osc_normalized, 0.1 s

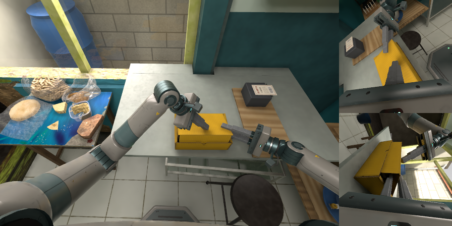R 499 -225 103, 48 86 -17, 29 2 96, 19. L 487 -138 133, 4 -61 -79, -91 31 -29, 0. Base. Head 2 53. Camera 129 0 703, 60 2 -80, 3 -100 0

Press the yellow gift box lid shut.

[0.001, -0.144, 0.022, -0.009, -0.011, -0.043, 0.45, -0.005, -0.002, -0.022, 0.000, 0.000, 0.000, 1.00, 0.000, 0.000, 0.000, 0.000, 0.000]
